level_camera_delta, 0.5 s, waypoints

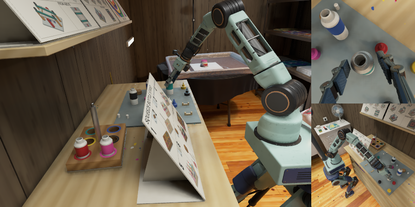R 63 404 1240, -46 83 32, 57 0 82, 60. Base. Camera 1342, -3 40 92, 100 7 0

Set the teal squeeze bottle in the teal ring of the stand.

R500500500500500500481 B500500500
